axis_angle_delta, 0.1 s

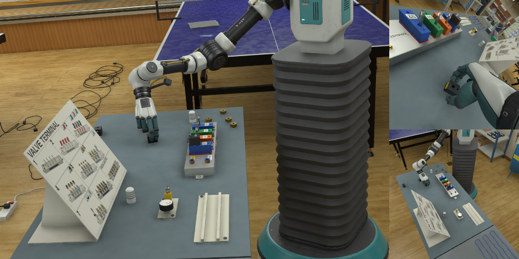R 526 -446 28, 1 0 -100, 71 70 1, 42, tips 15 18 124, 24 75 125, 6 76 125, -10 40 66, -21 40 59. Base. Camera 2030 822 795, -76 -54 -36, -55 83 -9

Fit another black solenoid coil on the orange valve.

position: 0.0 0.0 0.0; gripper: 4.2; thumb: 0.0 0.0 0.0; index: 0.0 0.0 0.0; middle: 0.0 0.0 0.0; ring: 0.0 0.0 -0.1; little: 0.0 0.0 0.0
base: 0.0 0.0 0.0
